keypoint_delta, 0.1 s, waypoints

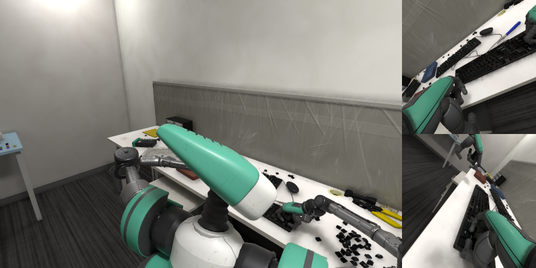R 370 689 746, -7 99 12, -62 -14 77, 6, tips 17 32 104, 18 64 107, 7 43 74, -10 40 66, -21 39 60. L 92 616 847, 0 100 0, -58 0 -82, 28, tips 16 -17 107, 16 -76 108, 6 -43 75, -10 -40 66, -22 -39 59. Base. Camera 702, 0 33 95, 100 1 0

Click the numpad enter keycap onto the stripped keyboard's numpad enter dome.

R501490500504501491493499504t500493506i499500501m500500500r500501499l500500499 L503501502496500496500500504t500500500i500501500m500500499r500500500l501500499 B500500500
